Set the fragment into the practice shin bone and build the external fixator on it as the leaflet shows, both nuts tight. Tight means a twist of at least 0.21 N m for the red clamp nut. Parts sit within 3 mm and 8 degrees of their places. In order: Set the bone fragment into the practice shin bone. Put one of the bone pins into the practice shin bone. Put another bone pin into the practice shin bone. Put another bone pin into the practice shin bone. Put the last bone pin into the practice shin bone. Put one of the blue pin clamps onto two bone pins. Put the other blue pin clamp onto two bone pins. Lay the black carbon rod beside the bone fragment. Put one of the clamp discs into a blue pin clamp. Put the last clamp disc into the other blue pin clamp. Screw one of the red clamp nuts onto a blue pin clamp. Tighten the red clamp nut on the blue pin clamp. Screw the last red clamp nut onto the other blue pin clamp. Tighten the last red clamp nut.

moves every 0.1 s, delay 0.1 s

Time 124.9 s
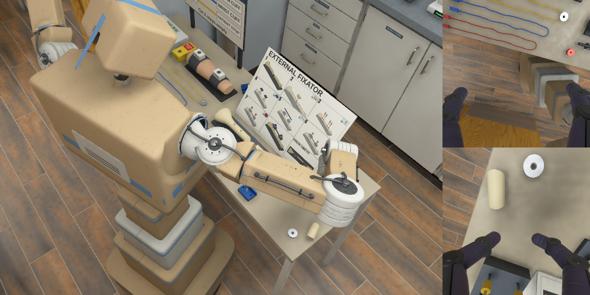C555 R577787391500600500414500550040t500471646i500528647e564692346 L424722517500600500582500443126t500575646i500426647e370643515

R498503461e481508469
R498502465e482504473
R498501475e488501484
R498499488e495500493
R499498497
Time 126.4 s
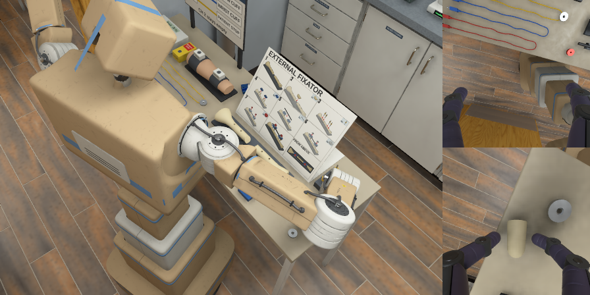C555 R577797376500600500414500550040t500471646i500528647e559694337 L424722517500600500582500443126t500575646i500426647e370643515

hold
Rt500504500i500495500
Rt500506500i500495500
Rt500506500i500495500
R499499500t500505500i500495500
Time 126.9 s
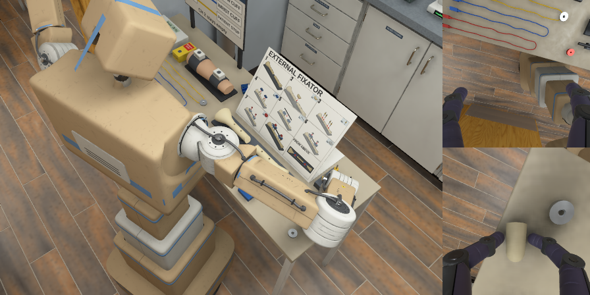C555 R577799376501600500414500550026t500479646i500521647e559694338 L424722517500600500582500443126t500575646i500426647e370643515

Rt500505500i500495500
Rt500504498i500494498
Rt500510496i500485494
Rt500516493i500477490
Ri500477490
Rt500517493i500477490
Rt500516494
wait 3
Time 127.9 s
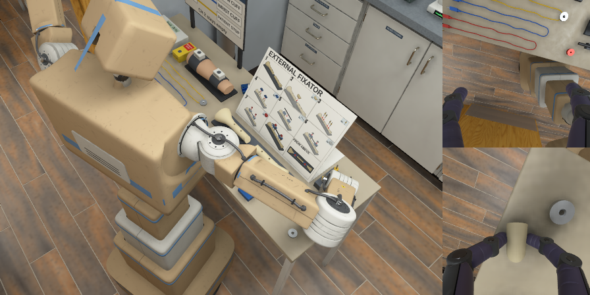C555 R577799376501600500414500550021t500481646i500519646e560694338 L424722517500600500582500443126t500575646i500426647e370643515

hold
hold
R500498500
hold
R499498500
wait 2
R499494499
R497489501500499500500
R492486512500495500500
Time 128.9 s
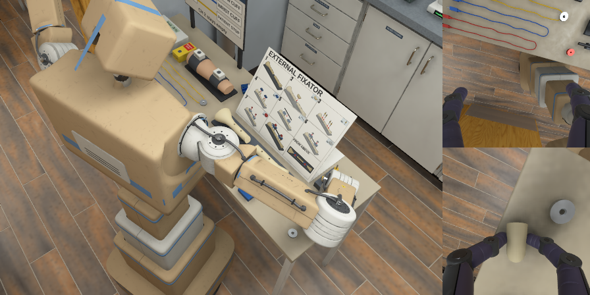C555 R578798376501600500414500550021t500481646i500519646e559694338 L424722517500600500582500443126t500575646i500426647e370643515

R485485524500490500500
R479483535500487500500 L498499500
R475480543500485500500
R473479547500483500500
R473479547499481501500
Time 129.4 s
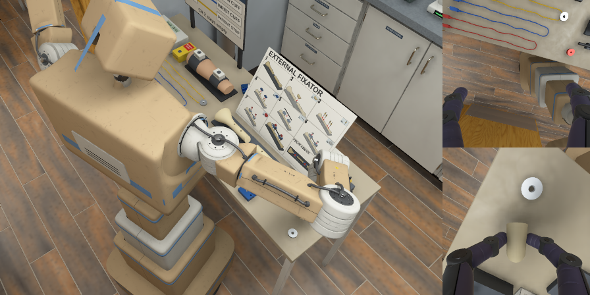C555 R568789393501600500405501530021t500481646i500519646e566692349 L424722517500600500582500443126t500575646i500426647e370643515

R473479546499480501500
R472479548500479501500
R472484547501479500500
R470488549500478500500
R470493550500478501500e500489567
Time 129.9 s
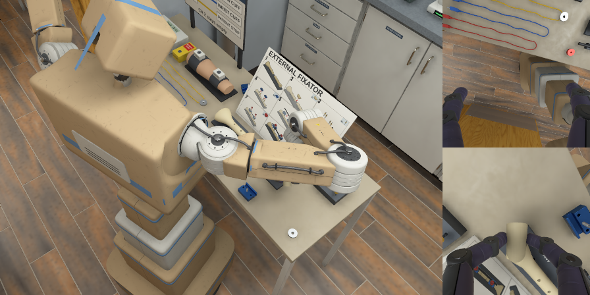C555 R555780416501600500400501496021t500481646i500519646e572689371 L424722517500600500582500443126t500575646i500426647e370643515

R471496550500479501500e493487567
R472497550501480500500e488491562
R471498550501481500500e483495559
R473499545501483500500
R475498542501484500500
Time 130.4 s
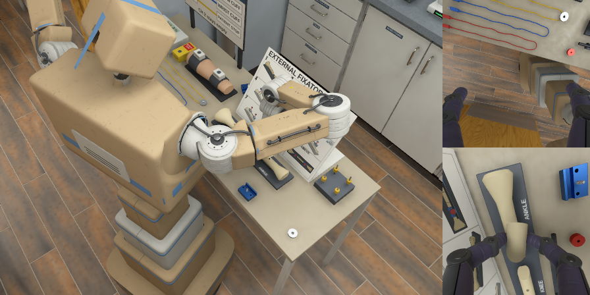C555 R540779443501600500409501459021t500481646i500519646e568684406 L424722517500600500582500443126t500575646i500426647e370643515

R481499531501486500500
R488499520501488500500
R494499509
R498498502501498500500
hold
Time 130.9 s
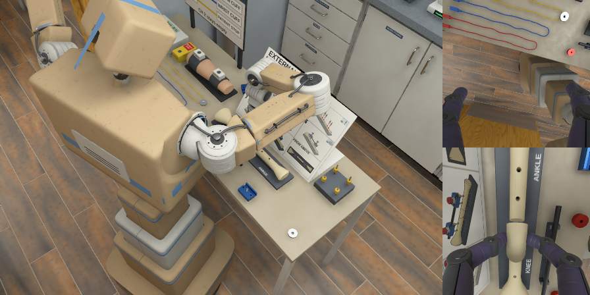C555 R531779459501600500421501439021t500481646i500519646e560684421 L424722518500600500582500443126t500575646i500426647e370643515

hold
hold
hold
R501500498
hold
R501499498
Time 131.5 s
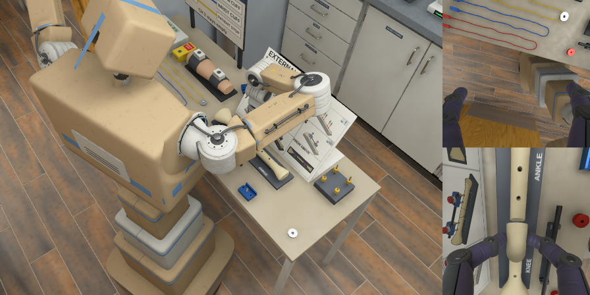C555 R531779459501600501421501439021t500481646i500519646e560684421 L424722518500600500582500443126t500575646i500426647e370643515

hold
hold
hold
R496504502
R494510504
R494513505
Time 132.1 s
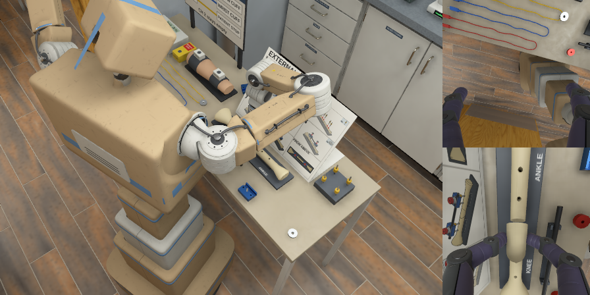C555 R531780459500600501421501439021t500481646i500519646e560686423 L424722517500600500582500443126t500575646i500426647e370643515

R496514504500500500500
R498514502
R499514499
R499512498
R500510498
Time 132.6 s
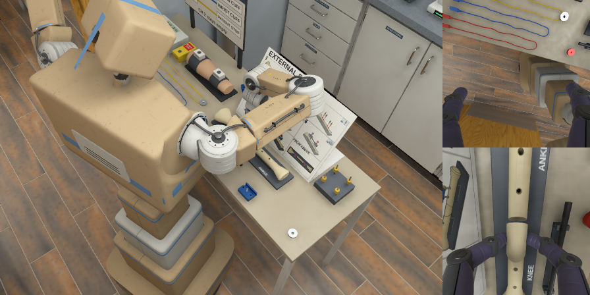C555 R529787461500600500421501439021t500481646i500519646e558691425 L424722518500600500582500443126t500575646i500426647e370643515

R500507499
R499505499
hold
R500501499
hold
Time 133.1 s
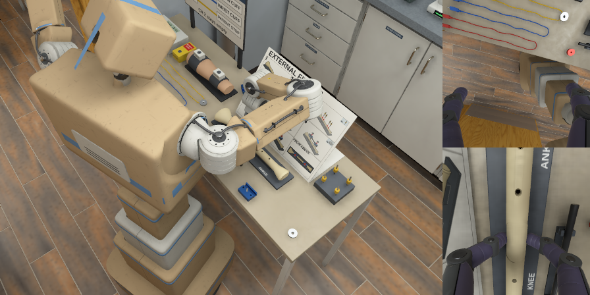C555 R529792461500600501421501439021t500481646i500519646e558694425 L424722517500600500582500443126t500575646i500426647e370643515

hold
Rt500512496i500482493
Rt500504499i500494498
Rt500499500i500501500
Rt500497500i500503500
Rt500495500i500504500
Rt500493500i500505500
Rt500495500
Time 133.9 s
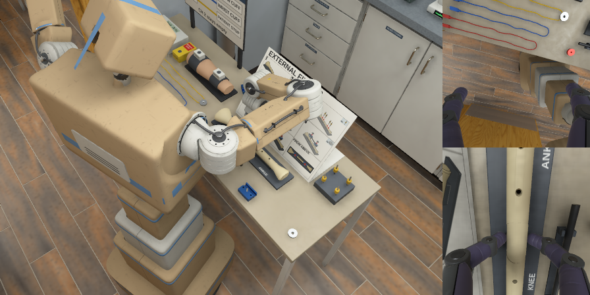C555 R529792461501600501421501439027t500478646i500522646e558694425 L424722518500600500582500443126t500575646i500426647e370643515

Ri500502500
R500497499
R500492499
R502486497
R511482491500503500500
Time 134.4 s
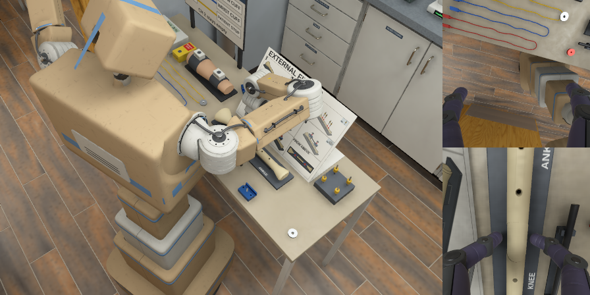C555 R529790461501600501421501439036t500473646i500526646e558692424 L424722518500600500582500443126t500575646i500426647e370643515

R522480483500506500500
R534476475500508500500t500504499i500493498
R541473471499509501500t500503500i500497500e521479458
R545473468499510501500t500505499i500492498e517480456
R546476467499511500500t500501501i500501501
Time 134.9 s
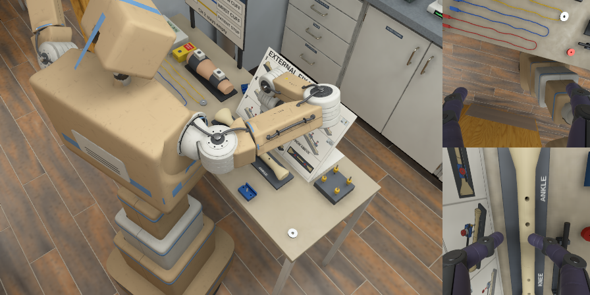C555 R543779452500600501415501448030t500476645i500522645e567685410 L424722517500600500582500443126t500575646i500426647e370643514

R549483466499512500500t500504499i500494499
R549494466499512500500t500499501i500503502
R550500466500512500500i500503501
R549504466500512499500i500504501
R548505466499512499500
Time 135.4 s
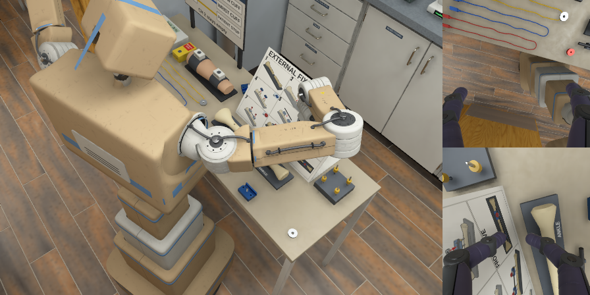C555 R570773434499600501405499468027t500478646i500521646e573682385 L424722517500600500582500443126t500575646i500426647e370643515

R542505470499510499500e500501482
R532504477500508499500
R521502485500507499500
R510500492
hold
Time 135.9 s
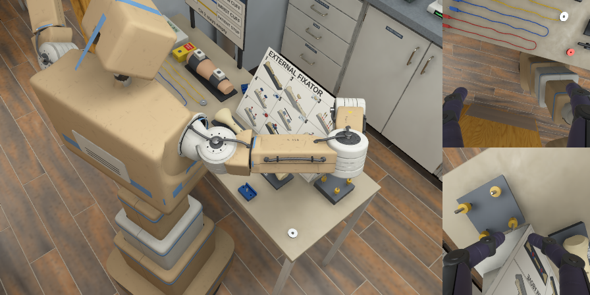C555 R590776420499600500401499485029t500477646i500523647e573684375 L424722517500600500582500443126t500575646i500426647e370643515

hold
hold
hold
hold
R497498501
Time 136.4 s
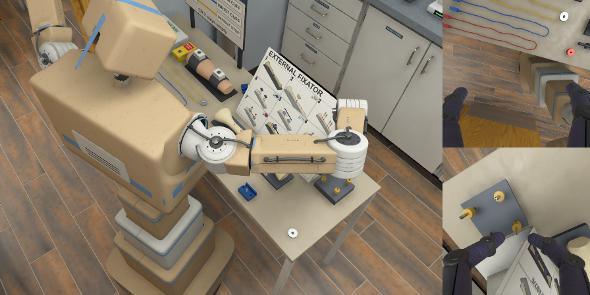C555 R591776420500600500401500486029t500477646i500523647e573684375 L424722517500600500582500443126t500575646i500426647e370643515

hold
R498498501
hold
R499498500500501500500
hold
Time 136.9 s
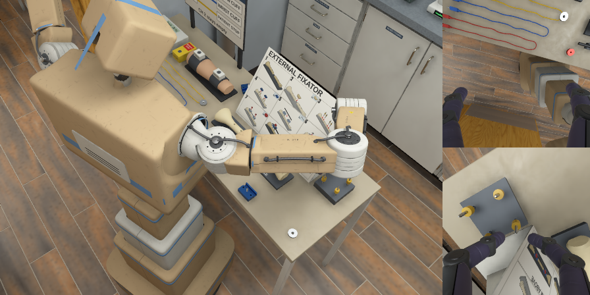C555 R591776421500600500401500486029t500477646i500523647e573684375 L424722517500600500582500443126t500575646i500426647e370643515

R498501499
R498505499
R499511499
R499515500
R498518500
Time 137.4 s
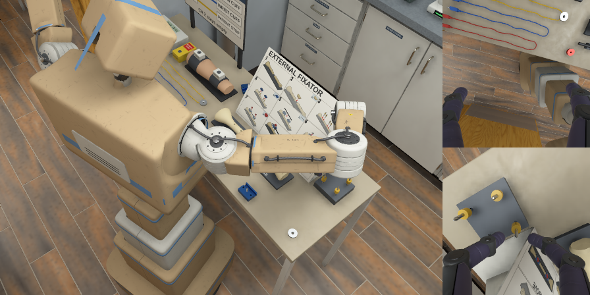C555 R591780420500600500401500487029t500477646i500523647e573685376 L424722517500600500582500443126t500575646i500426647e370643515

R499518500
R499513500
R499508500t500505500i500495500
R498503499
Rt500506500i500495500
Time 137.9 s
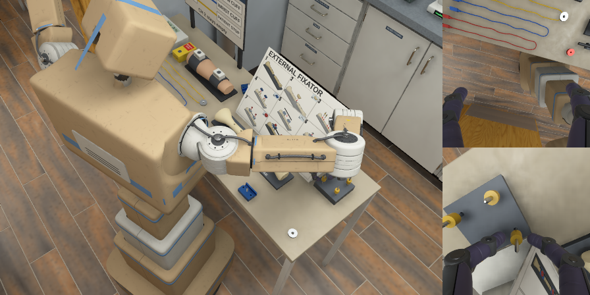C555 R591788421500600500401499487025t500479646i500521647e573689378 L424722517500600500582500443126t500575646i500426647e370643515

Rt500506500i500495500
R499498500t500505500i500495500
Rt500506500i500495500
Rt500501500i500499500
Rt500505498i500493497
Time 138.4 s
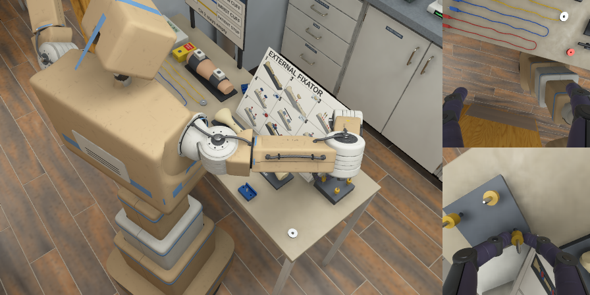C555 R591788421500600500401500487013t500486647i500516647e573689378 L424722517500600500582500443126t500575646i500426647e370643515

Rt500509496i500486494
Rt500512494i500481492
Ri500483492
Rt500512495i500482493
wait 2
R499494500
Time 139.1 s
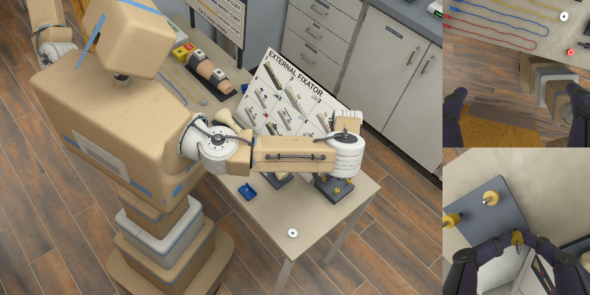C555 R591788421500600500401500487010t500487646i500514646e573689378 L424722517500600500582500443126t500575646i500426647e370643515

R499488500
R499483499
R496480500
R484481503500499500500
R472483507500498500500
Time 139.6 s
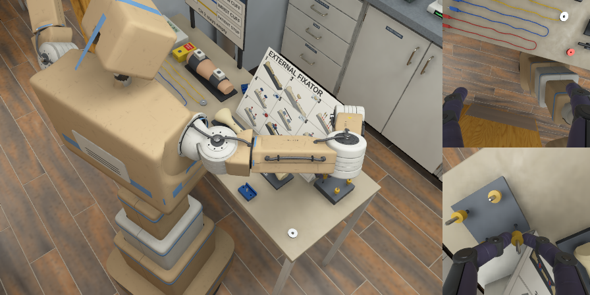C555 R590782421500600500401500486010t500487646i500514646e573687376 L424722517500600500582500443126t500575646i500426647e370643515

R462483517500497500500
R457482528500497500500e500489524
R455485535499497501500
R454489537499497501500
R454494538500496501500
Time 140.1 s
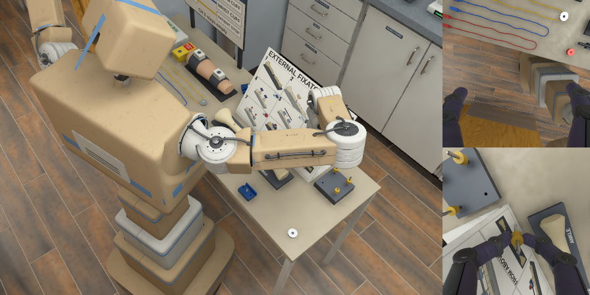C555 R571774432501600500402501482010t500487646i500514646e573682383 L424722517500600500582500443126t500575646i500426647e370643515

R454497538501496501500
R454498538501496502500e488497547
R454498537500496502500e482496551
R454498538500496501500e477493552
R455499538501496501500e474495548
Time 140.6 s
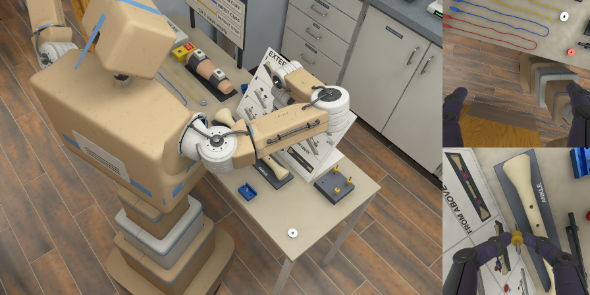C555 R547772452499600500403499475010t500487646i500514646e567681408 L424722517500600500582500443126t500575646i500426647e370643515

R455499538501496501500e470499546
R455498537501496501500e467501543
R457498535501497500500
R462499531501497500500
R471499524501497501500
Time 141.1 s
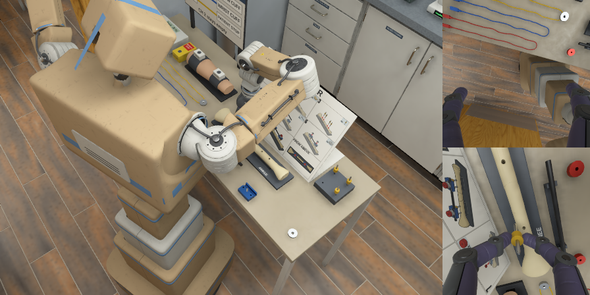C555 R523772473498600500405498468010t500487646i500514646e550679432 L424722518500600500582500443126t500575646i500426647e370643514

R481498515501498501500
R491498506
hold
hold
hold
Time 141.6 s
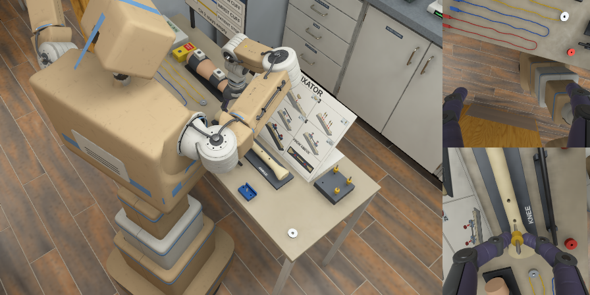C555 R513772481497600500406498465010t500487646i500514646e542680439 L424722518500600500582500443126t500575646i500426647e370643514

R500499499
hold
R501501498500500501500
R503504498499499503500
R503507498499499504500
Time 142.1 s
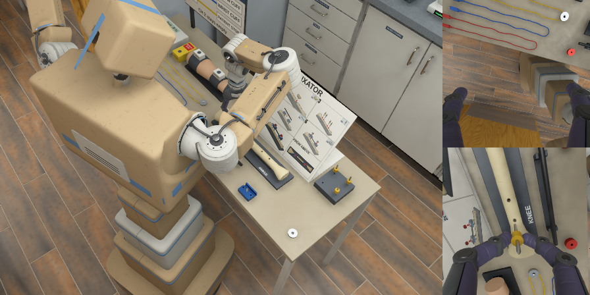C555 R513773481497600501406497465010t500487646i500514646e542681439 L424722518500600500582500443126t500575646i500426647e370643514

R501508499500500502500
R500507499
R499508498
R500509498
R501508499
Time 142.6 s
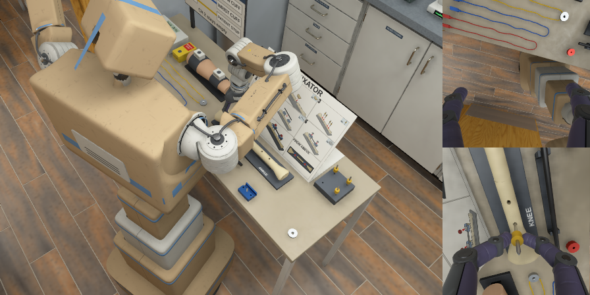C555 R514778481494600499407494465010t500487646i500514646e543685439 L424722518500600500582500443126t500575646i500426647e370643514

R500507499
R500505498
R500503498
hold
hold
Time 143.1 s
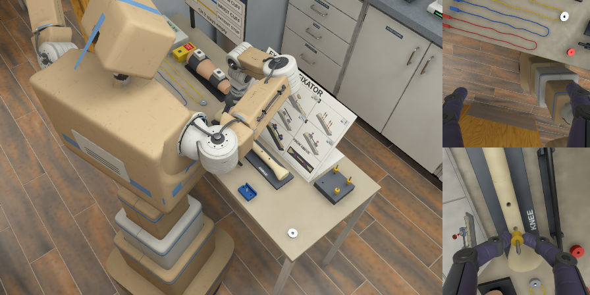C555 R514781481494600500407494465010t500487646i500514646e543687440 L424722518500600500582500443126t500575646i500426647e370643514

Rt500509496i500486494
Rt500503499i500495499
Rt500499500i500501500
Rt500497500i500503500
Rt500495500i500505500
Rt500493500i500506500
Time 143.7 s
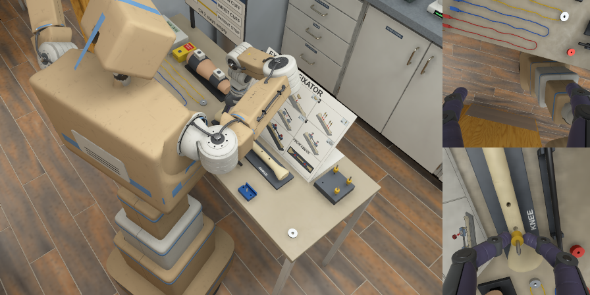C555 R514781481494600500407494465015t500485646i500517647e543687440 L424722518500600500582500443126t500575646i500426647e370643514

Ri500504500
Rt500497500
R500497498
R500492498
R502486497i500499500
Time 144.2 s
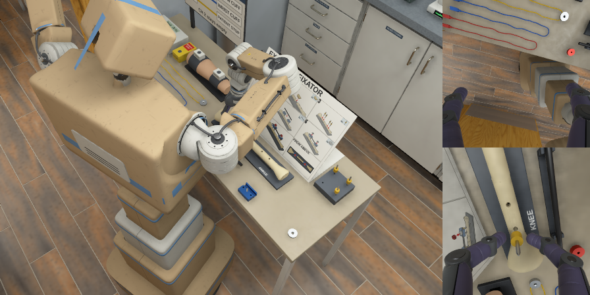C555 R514781481494600500407494465026t500479646i500521647e543687440 L424722518500600500582500443126t500575646i500426647e370643514

R511486489500501500500
R522490480
R534494470500502500500
R542497463499503499500t500498500i500503500e531494467
R544499460499503499500e530494463
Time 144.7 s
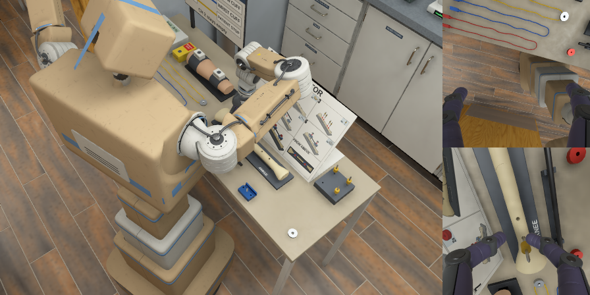C555 R523776474494600500406495467025t500479646i500520647e552683432 L424722518500600500582500443126t500575646i500426647e370643514

R544499460499503499500
R544499461500503499500
R545499461500503499500
R544499461499503499500
R544499461499504499500
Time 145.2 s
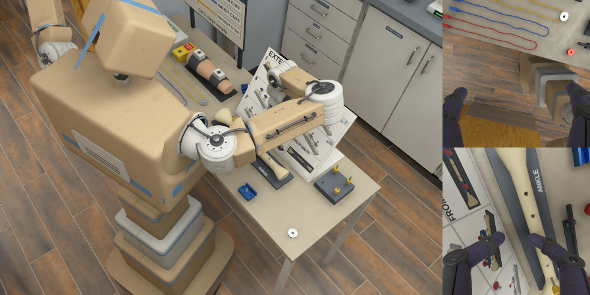C555 R550776451496600500404496473030t500477646i500523647e569681404 L424722517500600500582500443126t500575646i500426647e370643515

R544499461499504499500e510499460
R544498461500504498500e507498460
R545499460500504498500e504499462
R544499461500503498500
R543498462500503498500
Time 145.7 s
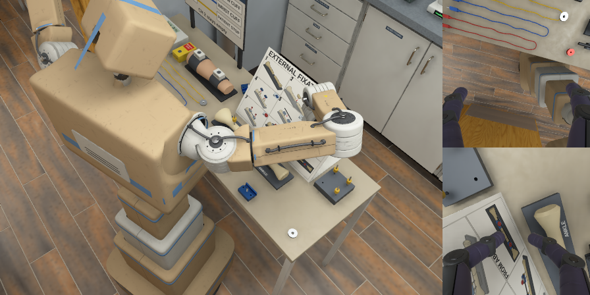C555 R572776432498600500402498479030t500477646i500523647e572681385 L424722517500600500582500443126t500575646i500426647e370643515

R543498462499503498500
R540499464499503499500
R538498466500503499500
R529498474500503498500
R518498484
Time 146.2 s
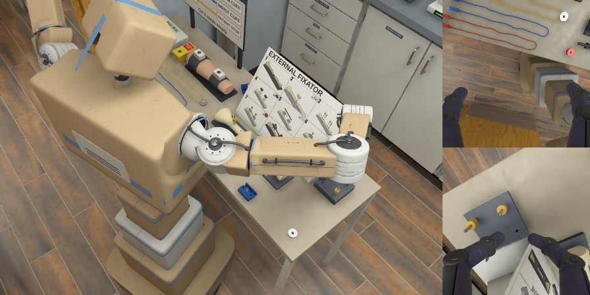C555 R597776411499600501401499485030t500477646i500523647e572684369 L424722517500600500582500443126t500575646i500426647e370643514

R507498493
R501498497
hold
hold
R498502500
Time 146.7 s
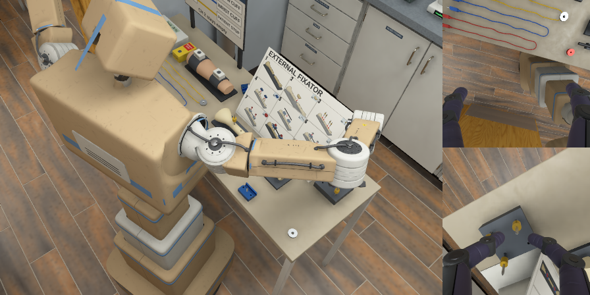C555 R600776408500600500401500486030t500477646i500523647e572684368 L424722517500600500582500443126t500575646i500426647e370643514

R498505501
R498511501
R498516500
R499518499
R499517500
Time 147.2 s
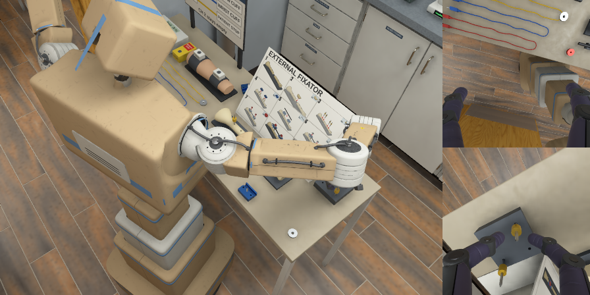C555 R600783409500600500401500486030t500477646i500523647e572686370 L424722517500600500582500443126t500575646i500426647e370643514

R498513500
R498508500t500505500i500495500
hold
Rt500505500i500495500
Rt500505500i500495500
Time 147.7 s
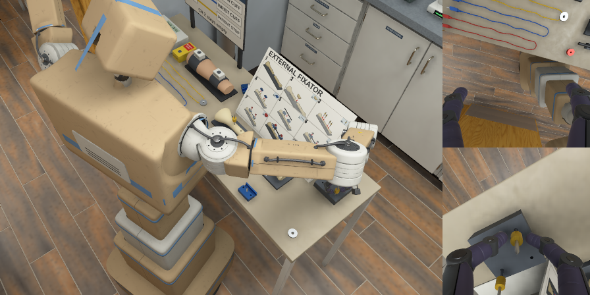C555 R600788409500600500401500486022t500481646i500519647e573689372 L424722517500600500582500443126t500575646i500426647e370643514

Rt500505500i500495500
Rt500505500i500495500
Rt500505500i500495500
Rt500503499i500495498
Rt500507497i500488495
Rt500511494i500482491
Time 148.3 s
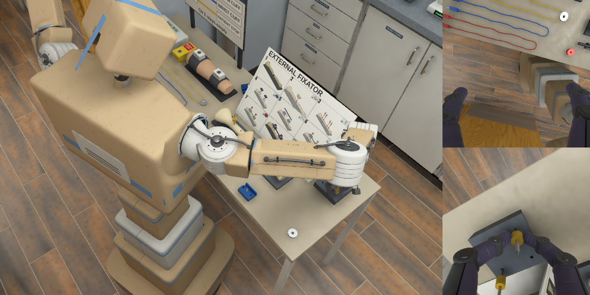C555 R600788409500600500401500486012t500486647i500515647e572689372 L424722517500600500582500443126t500575646i500426647e370643514

Rt500512494
Rt500512494i500482492
Rt500512495
hold
hold
R499494499
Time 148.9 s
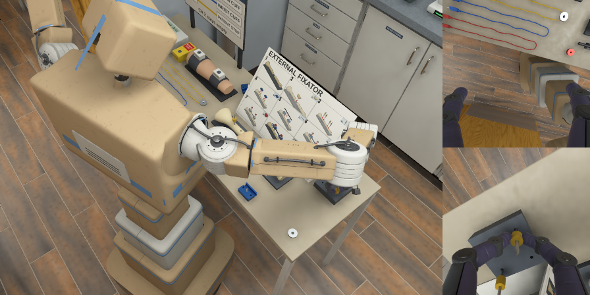C555 R600788409500600500401500486010t500487646i500514646e573689372 L424722517500600500582500443126t500575646i500426647e370643514

R498488499
R498482500
R497480501
R487482509
R475484519499499500500
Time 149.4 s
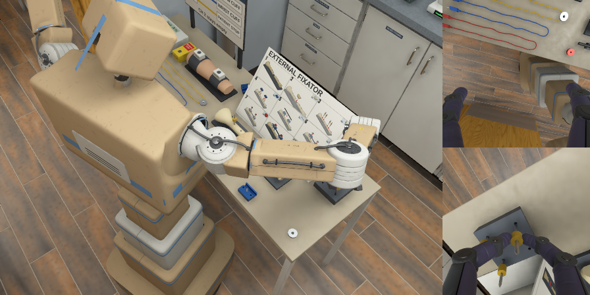C555 R599781409500600501401500486010t500487646i500514646e572686369 L424722517500600500582500443126t500575646i500426647e370643514

R464483529500497500500
R457482534500497501500
R453485536500497501500
R452489537500496501500
R451493538500496501500
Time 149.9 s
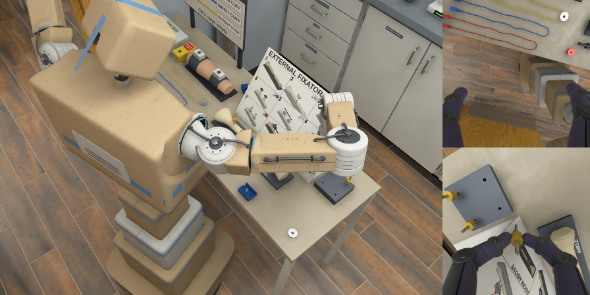C555 R579774426501600500402501481010t500487646i500514646e573683376 L424722517500600500582500443126t500575646i500426647e370643514

R451497538500496501500
R450498539500496502500
R450498538501496502500
R452499537501496501500e486498550
R452499538501496501500
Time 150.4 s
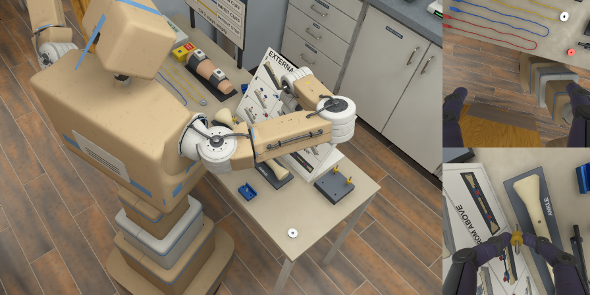C555 R550773449499600500404500473010t500487646i500514646e569681404 L424722517500600500582500443126t500575646i500426647e370643515

R452499538501496501500e477493550
R452499537501496501500e471493550
R454498536500497501500
R458498533501497501500
R468499524501497500500
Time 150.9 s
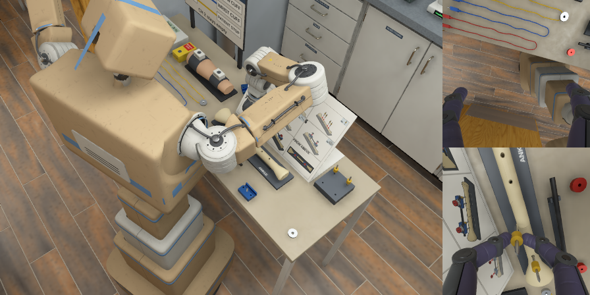C555 R528773467498600500405498467010t500487646i500514646e557679425 L424722518500600500582500443126t500575646i500426647e370643514

R479498515501498500500
R490498507
hold
hold
hold
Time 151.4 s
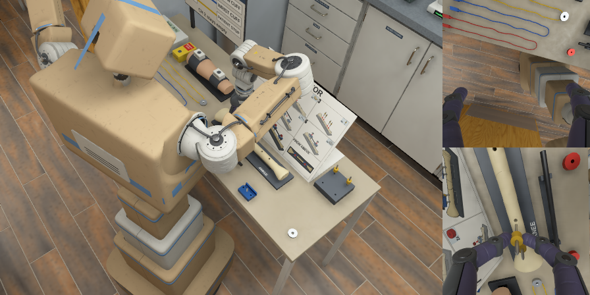C555 R520773473498600501406499465010t500487646i500514646e549680433 L424722518500600500582500443126t500575646i500426647e370643514

R500499498
hold
R500501498
R501504498
R501507498
R500507498
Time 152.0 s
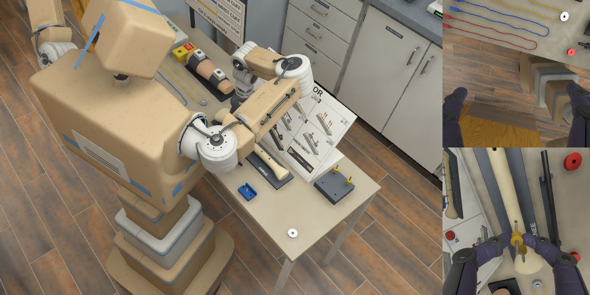C555 R520774473498600501406499465010t500487646i500514646e550681433 L424722518500600500582500443126t500575646i500426647e370643514

R500508498
R500508499
R500509499
R500509498
R500507498
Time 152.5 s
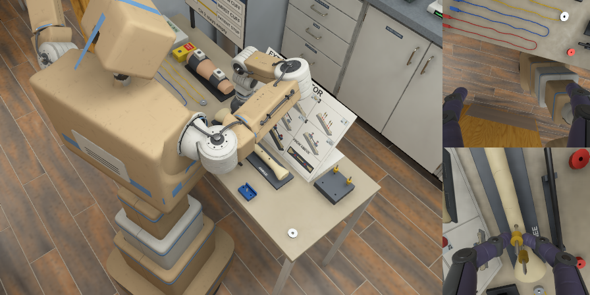C555 R520779473498600501406499465010t500487646i500514646e549684434 L424722518500600500582500443126t500575646i500426647e370643514

R500505499
R500503499
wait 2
Rt500506498i500491497
Rt500501500i500499500
Rt500498500i500502500
Rt500496500i500504500
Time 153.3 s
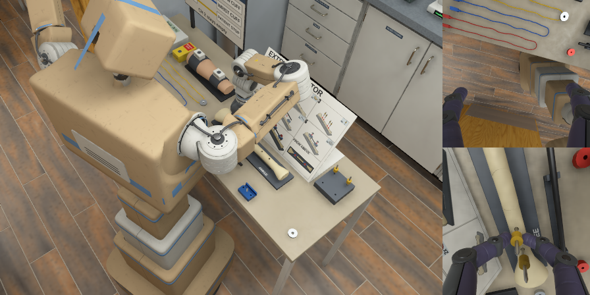C555 R520781473498600501406499465012t500486646i500515646e549686434 L424722518500600500582500443126t500575646i500426647e370643514

Rt500494500i500505500
Rt500494500i500505500
Ri500503500
Rt500499500
R500495498
